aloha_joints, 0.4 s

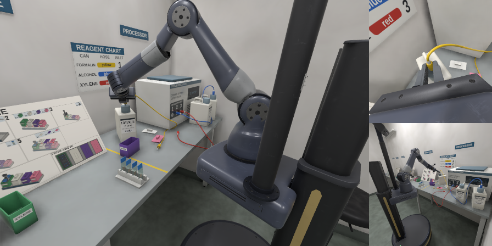R joints -32 50 74 -74 51 110, 669 182 238, 74 -42 -52, -50 -87 0, 15. Torso joints 514. Base. Camera -163 557 447, 66 -66 -35, -69 -72 5
[-0.555, 0.870, 1.287, -1.293, 0.892, 1.920, 0.14, 0.514, 0.000, 0.000, 0.000]

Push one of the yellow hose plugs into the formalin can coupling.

[-0.546, 0.907, 1.284, -1.299, 0.873, 1.938, 0.00, 0.513, 0.000, 0.000, 0.000]
